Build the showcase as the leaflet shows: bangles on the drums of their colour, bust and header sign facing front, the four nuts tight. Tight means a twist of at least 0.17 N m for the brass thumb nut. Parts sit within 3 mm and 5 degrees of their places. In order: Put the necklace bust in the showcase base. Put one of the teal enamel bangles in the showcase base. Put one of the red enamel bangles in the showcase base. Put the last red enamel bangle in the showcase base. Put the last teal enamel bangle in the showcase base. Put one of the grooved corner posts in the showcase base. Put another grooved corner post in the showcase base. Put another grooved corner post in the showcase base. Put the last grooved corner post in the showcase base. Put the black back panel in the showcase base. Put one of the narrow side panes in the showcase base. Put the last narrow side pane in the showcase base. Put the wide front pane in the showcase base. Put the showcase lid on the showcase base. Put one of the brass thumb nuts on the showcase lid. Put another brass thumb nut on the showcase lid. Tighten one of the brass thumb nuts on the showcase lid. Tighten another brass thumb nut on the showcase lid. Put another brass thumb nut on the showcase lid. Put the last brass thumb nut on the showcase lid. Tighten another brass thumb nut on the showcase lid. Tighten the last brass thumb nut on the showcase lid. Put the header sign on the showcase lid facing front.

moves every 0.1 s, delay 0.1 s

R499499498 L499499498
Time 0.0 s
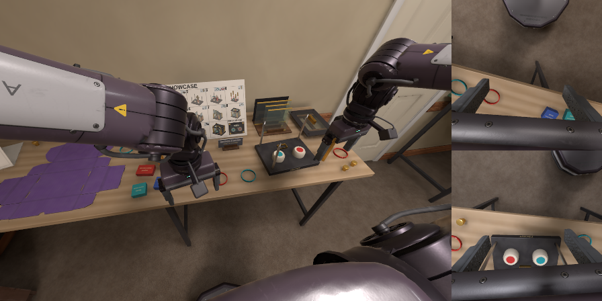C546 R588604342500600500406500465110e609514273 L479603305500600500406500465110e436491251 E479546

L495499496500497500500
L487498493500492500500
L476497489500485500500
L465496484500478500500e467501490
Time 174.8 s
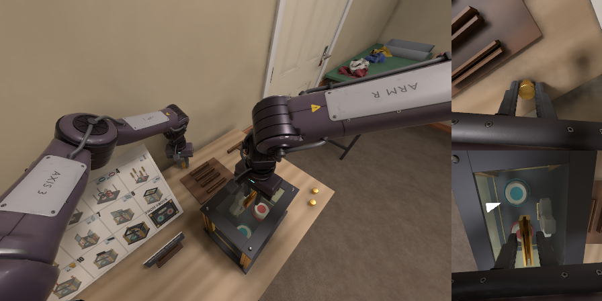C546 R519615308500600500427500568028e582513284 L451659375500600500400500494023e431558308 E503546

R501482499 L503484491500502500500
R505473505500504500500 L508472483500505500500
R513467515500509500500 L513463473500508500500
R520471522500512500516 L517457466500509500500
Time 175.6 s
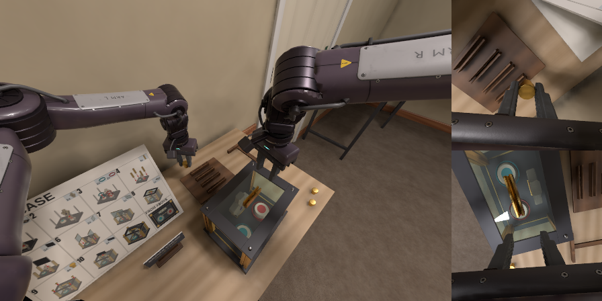C546 R529600321500600499444500583044e587508277 L461631354500600501401500515023e414540302 E503546

R510500509501506500500 L520459457499512500500e498465487
R515502512500509500500 L522461455499513500500e501466487
R524506519500513499500 L523464454499513500500e502471488
R534513523500518499500 L523471456499513500500e504472487
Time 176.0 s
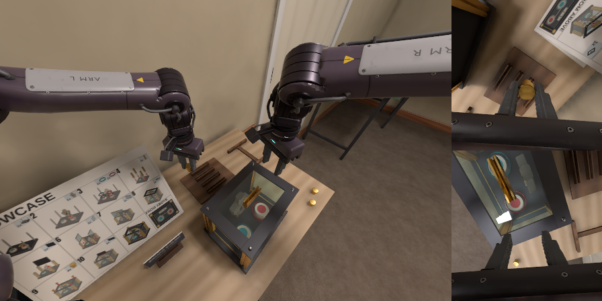C546 R535601327500600499454500589044e589509278 L470614336500600501406500534023e411525296 E503546

R543521522500522500500 L522478458499512500500e506478490
R548528518501523500500 L518485463499510500500e506487494
R548532513501522500500e523527502 L514492473499508500500
R546534507501521500500e525532501 L510497481499506500500
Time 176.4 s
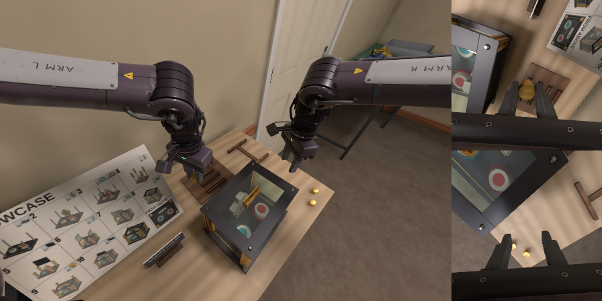C546 R554611336500600500485500599044e595515278 L478606319500600500413500549023e411516291 E503546

R546536504500521500500e523530499 L506499486499504500500
R545538502500520499500e522532497 L508499483500505500500
R544538501501519499500e519533497 L512500474500507500500
R542537500501518500500e517531495 L513502470500509500500
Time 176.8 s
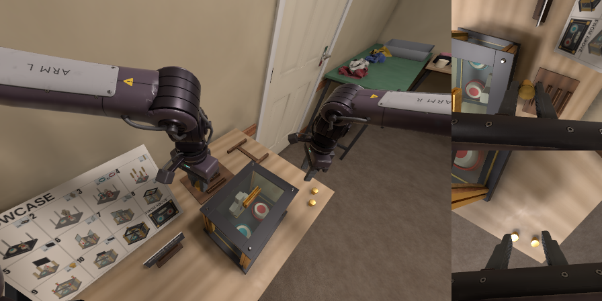C546 R574628338500600499517501599044e606529277 L482605311499600500417500556023e413514290 E503546

R540535500501517500500e512528497 L513504472500508500500
R533530500500514499500e509527498 L509505479500506499500
R523524500500510499500e505522500 L504506489499504499500
R512516500500506500500 L500505496
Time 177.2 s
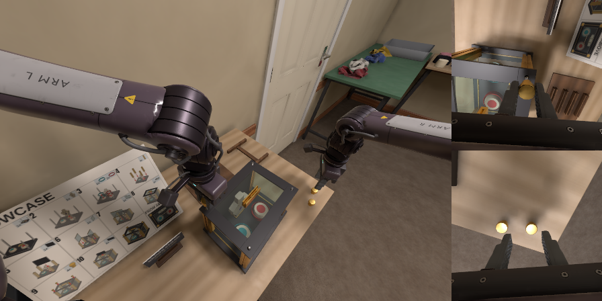C546 R590643339500600499539501592044e612542275 L486607301500600500424500565023e416514292 E503546

R505509501501503500500 L499505499500500500500
R501505499 L498503499
L499501498
hold
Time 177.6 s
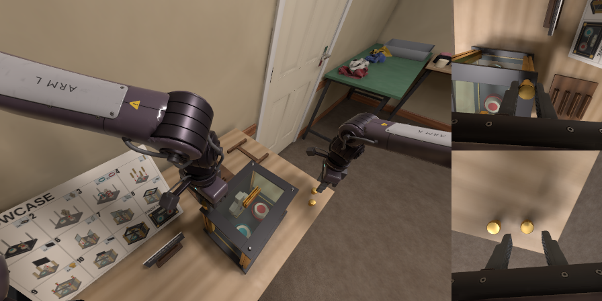C546 R593647339500600500543500590044e613546274 L486609301500600500424500565023e417515293 E503546

hold
hold
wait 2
R498498500 L498500500
R497498500
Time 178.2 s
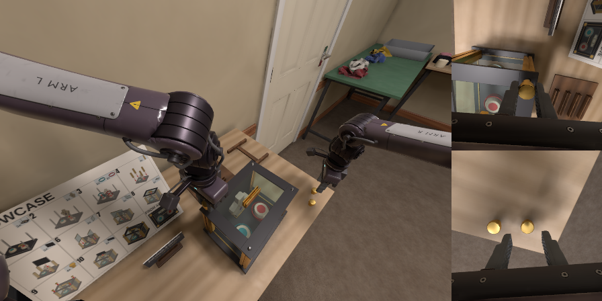C546 R593647339500600500543500590044e613546274 L487609301500600500424500565023e417515293 E503546

hold
L498499499
hold
R499500498
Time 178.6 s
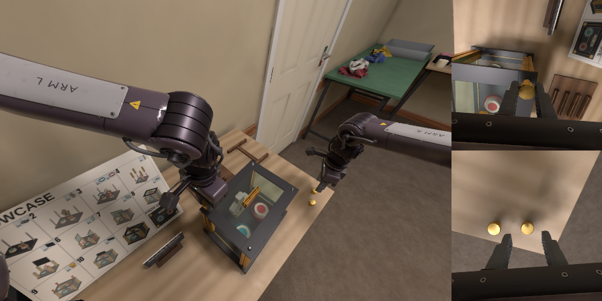C546 R592647339500600500543500590044e613545274 L486610301500600500424500565023e416515293 E503546

R499508499
R499518500
R499522500
R499521499
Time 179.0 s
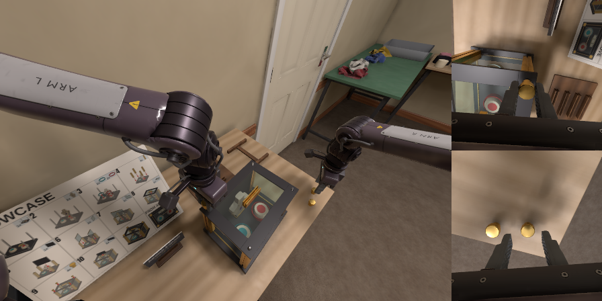C546 R592651339500600500543500590044e613547276 L486610301500600500424500565023e416515293 E503546

R500515499
R500509499
R499503499
hold
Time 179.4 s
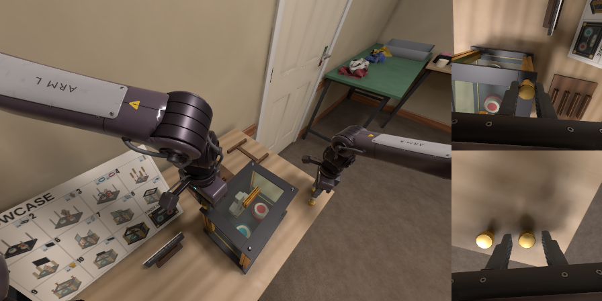C546 R592658339500600500543500590044e611551277 L486610301500600500424500565023e416515293 E503546

hold
R499499499500500500471
hold
hold
R499499499
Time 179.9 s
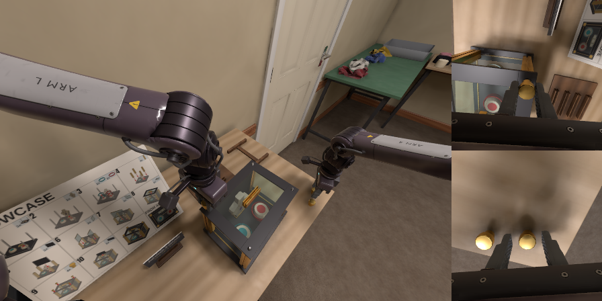C546 R592659339500600500543500590038e611551277 L486610301500600500424500565023e416515293 E503546

hold
hold
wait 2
R498487499500496500500
R497474498500492500500
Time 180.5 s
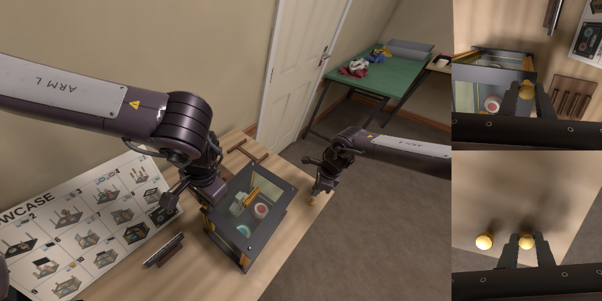C546 R592659339500600500543500590023e611551277 L486610301500600500424500565023e416515293 E503546

R492459495500488500500
R487450492500483500500
R481447489500480500500
R478450486499481500500
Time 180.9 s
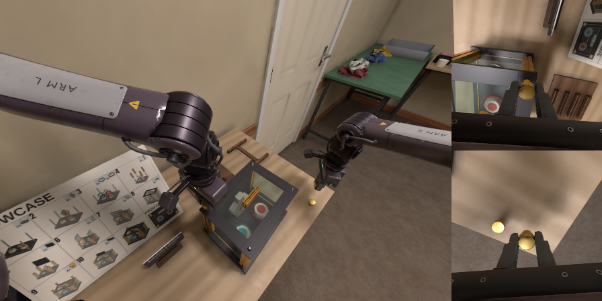C546 R589643338500600501526500597023e614543273 L486610301500600500424500565023e416515293 E503546

R480461487499484499500e497480497
R483472491500488500500
R487482493500492500500
R491486494499494500500
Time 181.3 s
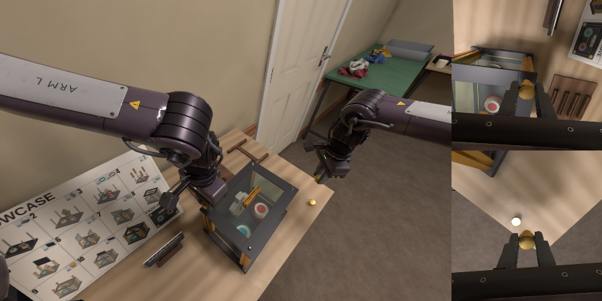C546 R581626333500600500501500600023e614535270 L486610301500600500424500565023e417515293 E503546

R487482493500491500500
R480474489500487500500e494483499
R471467483500482500500e490474498
R465464480500478500500e487468497
